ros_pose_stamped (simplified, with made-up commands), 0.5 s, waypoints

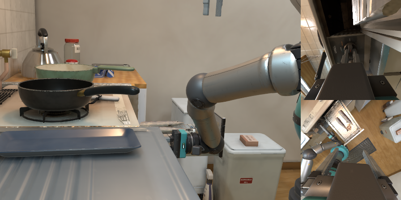R 437 -191 1109, 0 0 -100, 0 -100 0, 80. L 495 102 705, 70 71 0, 0 0 -100, 12. Camera -108 885 1061, 58 -79 -21, -80 -60 4
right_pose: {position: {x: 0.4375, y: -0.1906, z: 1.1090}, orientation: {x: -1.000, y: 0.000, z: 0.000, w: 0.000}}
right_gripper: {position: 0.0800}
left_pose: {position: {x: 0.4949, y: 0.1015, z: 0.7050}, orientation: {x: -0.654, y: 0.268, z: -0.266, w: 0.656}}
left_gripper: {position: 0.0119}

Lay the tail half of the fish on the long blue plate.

right_pose: {position: {x: 0.4375, y: -0.1905, z: 1.1090}, orientation: {x: -1.000, y: 0.000, z: 0.000, w: 0.000}}
left_pose: {position: {x: 0.4949, y: 0.1005, z: 0.7045}, orientation: {x: -0.653, y: 0.271, z: -0.265, w: 0.655}}
left_gripper: {position: 0.0319}
